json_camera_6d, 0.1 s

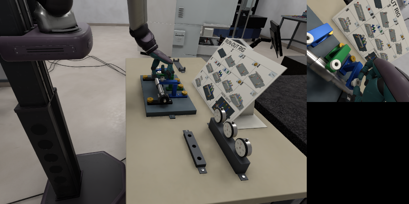R 42 -101 797, -4 96 27, 99 0 16, 6, tips 18 31 106, 18 62 108, 6 43 65, -9 40 59, -20 38 54. Base. Camera 1331, 4 -84 -55
{"arm": {"position": [0.042, -0.101, 0.797], "rotation": [-0.150, -0.277, 0.949, 0.988, 0.001, 0.157], "gripper": 0.006, "thumb": [0.018, 0.031, 0.106], "index": [0.018, 0.062, 0.108], "middle": [0.006, 0.043, 0.065], "ring": [-0.009, 0.040, 0.059], "little": [-0.020, 0.038, 0.054]}, "base": [0.000, 0.000, 0.000]}

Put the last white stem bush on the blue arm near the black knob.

{"arm": {"position": [0.041, -0.099, 0.798], "rotation": [-0.147, -0.276, 0.950, 0.989, -0.011, 0.149], "gripper": 0.000, "thumb": [0.018, 0.037, 0.104], "index": [0.019, 0.054, 0.104], "middle": [0.006, 0.043, 0.066], "ring": [-0.009, 0.040, 0.058], "little": [-0.020, 0.038, 0.054]}, "base": [0.000, 0.000, 0.000]}
